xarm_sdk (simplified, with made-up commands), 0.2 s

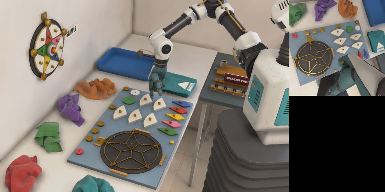R 357 -323 1076, -6 65 -76, 16 -74 -65, 72, tips 15 -12 123, 15 106 124, 6 44 75, -10 40 66, -21 39 60. Base. Camera 621 958 1938, -14 -82 -55, -99 13 5
arm.set_servo_cartesian([356.8, -323.1, 1076.3, -139.4, -3.6, 9.1])
arm.set_gripper_position(637)
arm.move_thumb(15.1, -12.3, 123.0)
arm.move_index(15.4, 105.5, 123.8)
arm.move_middle(6.0, 43.7, 74.6)
arm.move_ring(-9.8, 40.5, 66.2)
arm.move_little(-21.4, 38.8, 59.7)
base.move(0.0, 0.0, 0.0)

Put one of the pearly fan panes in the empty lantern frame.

arm.set_servo_cartesian([386.2, -377.2, 1020.0, -145.0, -10.0, 3.7])
arm.set_gripper_position(633)
arm.move_thumb(14.9, -12.0, 123.1)
arm.move_index(15.6, 105.6, 124.2)
arm.move_middle(5.7, 43.2, 74.9)
arm.move_ring(-9.9, 40.6, 66.2)
arm.move_little(-21.5, 39.2, 59.4)
base.move(-0.1, 0.0, 0.0)
